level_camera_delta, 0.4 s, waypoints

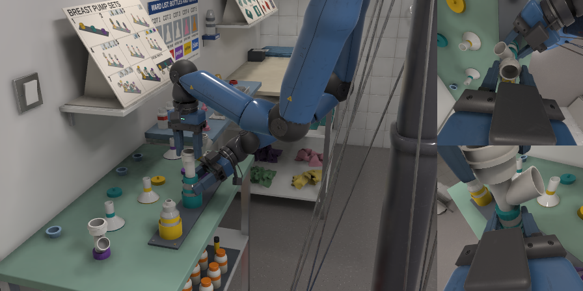R -92 598 1128, -76 38 -53, -57 0 82, 47. L -95 490 1126, 1 100 -1, 91 -1 -41, 46. Base. Camera 1485, -1 39 92, 100 2 0

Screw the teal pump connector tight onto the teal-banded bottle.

R500500500500500500490 L501500500500556500490 B500500500
